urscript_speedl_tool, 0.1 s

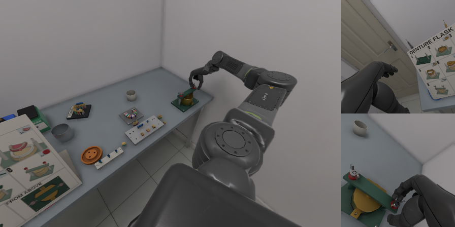R 188 444 693, 0 100 -1, -74 1 67, 33, tips 15 13 125, 24 59 126, 7 62 126, -10 40 66, -22 39 59. L -491 252 -216, -30 94 17, 81 34 -47, 96, tips 15 12 123, 21 -106 124, 4 -106 125, -13 -107 122, -28 -104 102. Base. Head -60 43. Camera 1318, 6 72 70, 100 -9 0

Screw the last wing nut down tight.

speedl(in_tool([0.001, 0.007, 0.001, 0.02, 0.01, 1.20]), a=5) # right
rq_move(211) # right
set_thumb([0.011, 0.121, -0.020]) # right
set_index([-0.011, -0.029, -0.024]) # right
set_middle([-0.008, -0.029, -0.029]) # right
set_ring([0.000, 0.000, -0.011]) # right
set_little([0.000, 0.000, 0.000]) # right
speedl(in_tool([-0.001, -0.003, 0.003, 0.00, 0.00, 0.00]), a=5) # left
rq_move(0) # left
set_thumb([0.000, 0.000, 0.000]) # left
set_index([0.000, 0.000, 0.000]) # left
set_middle([0.000, 0.000, 0.000]) # left
set_ring([0.000, 0.000, 0.000]) # left
set_little([0.000, 0.000, 0.000]) # left
set_base([0.000, 0.000, 0.00])
set_head([0.00, 0.00])
